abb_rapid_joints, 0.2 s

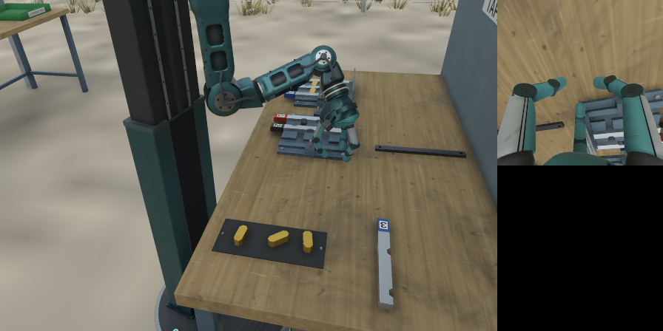R joints -41 -5 115 -40 -91 -118, 351 134 82, 6 -2 -100, -88 48 -6, 50, tips 0 -34 153, 29 17 153, -29 17 152. Torso joints 840. Base. Camera 615 -738 651, -44 70 -56, 86 51 -4
MoveAbsJ [-41.2,-5.3,115.4,-39.8,-91.3,-117.7], vmax, fine, tool0;
g_MoveTo 50.4;
Set_thumb [0.0,-33.5,152.7];
Set_index [28.6,16.5,152.6];
Set_middle [-29.5,17.0,152.3];
Set_torso [839.8];
Set_base [0.0,0.0,0.0];

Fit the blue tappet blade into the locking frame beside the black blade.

MoveAbsJ [-28.9,-1.9,111.9,-40.5,-92.3,-114.5], vmax, fine, tool0;
g_MoveTo 50.8;
Set_thumb [0.0,-33.6,152.7];
Set_index [28.8,16.5,152.6];
Set_middle [-30.1,17.1,152.6];
